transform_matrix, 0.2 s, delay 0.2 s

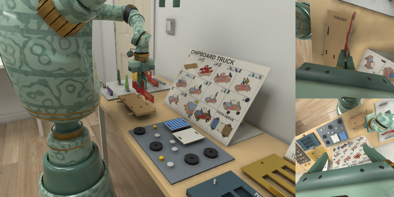R 383 -153 461, 0 0 -100, 0 100 0, 110. L 343 37 115, 0 1 -100, 99 16 1, 3. Base. Camera 79 -873 450, 28 88 -39, 95 -31 0
right matrix: -1.000 0.000 -0.003 0.383 0.000 1.000 0.000 -0.153 0.003 0.000 -1.000 0.461; gripper: 0.110
left matrix: -0.162 0.987 0.004 0.343 0.987 0.162 0.009 0.037 0.008 0.005 -1.000 0.115; gripper: 0.003
base: 0.000 0.000 0.000

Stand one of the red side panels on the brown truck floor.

right matrix: -1.000 0.000 -0.003 0.382 0.000 1.000 0.000 -0.153 0.003 0.000 -1.000 0.461
left matrix: -0.162 0.987 0.006 0.344 0.987 0.162 0.007 0.038 0.006 0.007 -1.000 0.110; gripper: 0.000
